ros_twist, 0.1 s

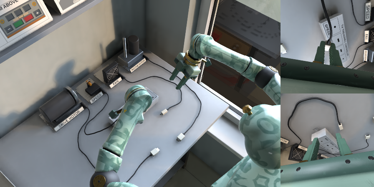R 608 -126 114, 10 46 -88, -98 18 -2, 44. L 584 127 121, 32 -4 -95, 86 -39 31, 13. Base. Camera 25 479 1162, 48 -34 -81, -60 -80 -1

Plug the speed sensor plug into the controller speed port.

right_twist: {linear: {x: 0.000, y: 0.000, z: 0.000}, angular: {x: 0.00, y: 0.00, z: 0.00}}
right_gripper: {position: 0.044}
left_twist: {linear: {x: 0.096, y: 0.022, z: 0.022}, angular: {x: 0.87, y: -0.61, z: -0.80}}
left_gripper: {position: 0.000}
cmd_vel: {linear: {x: 0.000, y: 0.000}, angular: {z: 0.00}}
